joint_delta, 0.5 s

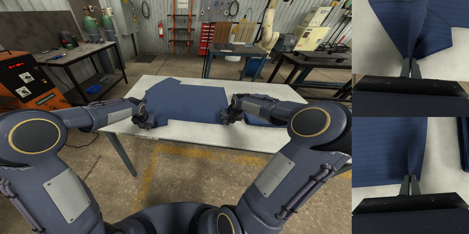R joints 5 20 -9 92 -23 44 12, 532 -368 821, 34 -9 -94, -25 -97 0, 4. L joints -20 29 -3 94 -25 45 16, 539 103 823, 33 -9 -94, -26 -97 0, 4. Torso joints 319. Base. Camera 55 -9 1339, 73 -7 -68, -10 -99 0

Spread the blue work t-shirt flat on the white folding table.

R484437500554494539510501 L488433507535512557497496
